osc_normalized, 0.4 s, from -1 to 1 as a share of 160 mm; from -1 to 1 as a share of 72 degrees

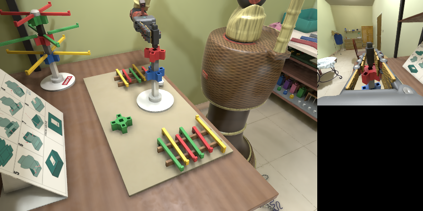R 496 86 324, -3 100 1, 100 3 0, 26. Base. Camera 685 897 634, -20 -76 -62, -97 25 0

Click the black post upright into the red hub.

[-0.006, -0.008, -0.025, -0.006, 0.002, 0.000, 0.99, 0.000, 0.000, 0.000]
